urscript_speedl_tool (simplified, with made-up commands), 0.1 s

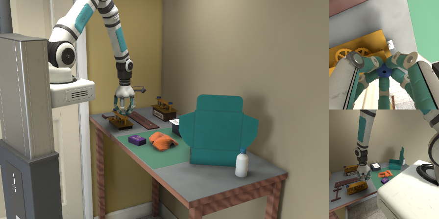R -196 565 1795, 0 100 0, -70 0 -71, 20, tips 0 -17 146, 17 -5 145, 11 15 146, -11 14 145, -16 -6 145. Camera 663, 1 29 96, 100 -2 0

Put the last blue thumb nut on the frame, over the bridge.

speedl(in_tool([-0.010, -0.006, 0.012, 0.00, 0.00, 0.00]), a=5)
rq_move(247)
set_thumb([0.000, 0.000, 0.000])
set_index([0.000, 0.000, 0.000])
set_middle([0.000, 0.000, 0.000])
set_ring([0.000, 0.000, 0.000])
set_little([0.000, 0.000, 0.000])
